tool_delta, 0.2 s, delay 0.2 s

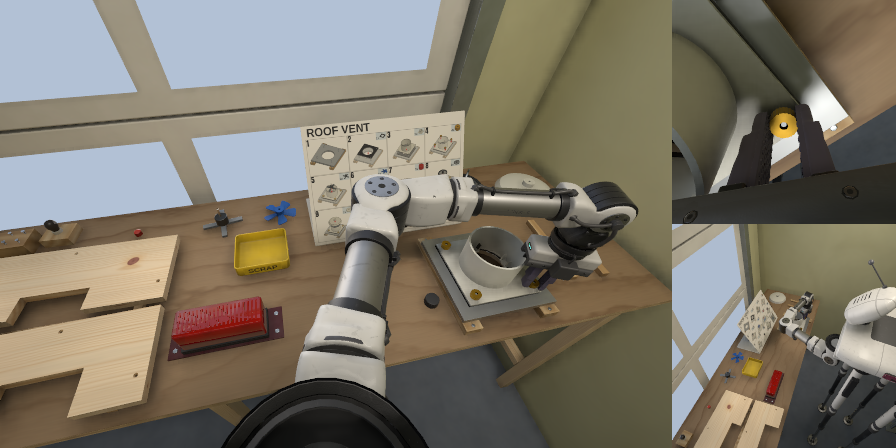R 432 547 340, 0 100 -1, 97 0 -25, 20. Base. Camera 604, 0 73 68, 100 0 0

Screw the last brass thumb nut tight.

R501500501500500544499 B500500500
